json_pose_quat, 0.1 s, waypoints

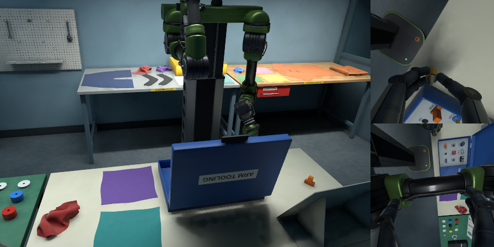R 264 -215 668, 0 0 -100, 100 0 0, 126, tips 0 -75 146, 12 74 147, -12 74 147. L 336 145 66, 0 0 -100, 88 48 0, 13, tips 0 16 145, 12 -12 146, -12 -14 147. Base. Camera 1546 -503 864, -87 21 -44, 21 98 3
{"right": {"position": [0.264, -0.215, 0.668], "rotation": [0.000, 0.707, 0.707, 0.000], "gripper": 0.126, "thumb": [0.000, -0.075, 0.146], "index": [0.012, 0.074, 0.147], "middle": [-0.012, 0.074, 0.147]}, "left": {"position": [0.336, 0.145, 0.066], "rotation": [0.002, 0.510, 0.860, 0.000], "gripper": 0.013, "thumb": [0.000, 0.016, 0.145], "index": [0.012, -0.012, 0.146], "middle": [-0.012, -0.014, 0.147]}, "base": [0.000, 0.000, 0.000]}

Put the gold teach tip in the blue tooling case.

{"right": {"position": [0.264, -0.216, 0.668], "rotation": [0.001, 0.707, 0.707, 0.000]}, "left": {"position": [0.345, 0.129, 0.105], "rotation": [0.002, 0.511, 0.860, 0.000], "gripper": 0.000, "thumb": [0.000, 0.006, 0.141], "index": [0.012, -0.005, 0.143], "middle": [-0.012, -0.005, 0.144]}, "base": [0.000, -0.001, 0.000]}
